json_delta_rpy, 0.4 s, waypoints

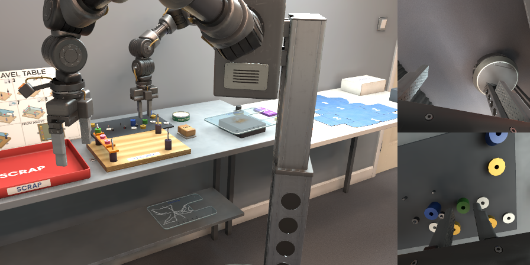R 490 -340 900, 0 0 -100, -75 -66 0, 31. L 396 493 1103, 0 0 -100, 0 -100 0, 110. Base. Camera 7 1233 1453, 14 -92 -36, -99 -16 2

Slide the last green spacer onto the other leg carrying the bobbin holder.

{"right": {"position": {"x": 0.8, "y": 1.3, "z": -22.6}, "rotation": {"roll": -0.1, "pitch": 0.0, "yaw": -0.1}}, "left": {"position": {"x": 0.2, "y": 0.6, "z": -0.5}}, "base": {"forward": 0.2, "left": 0.0, "turn_left": 0.0}}
